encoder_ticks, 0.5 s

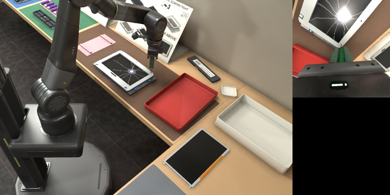R joints -37 31 85 1 65 -137, 480 238 82, -1 0 -100, 11 99 0, 17. Torso joints 348. Base. Camera 370 -765 900, 7 69 -72, 100 -4 5
1628,2396,3009,2056,2792,490,17,348,0,0,2048

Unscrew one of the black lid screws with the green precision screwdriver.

1626,2401,3012,2051,2786,146,8,348,0,0,2048
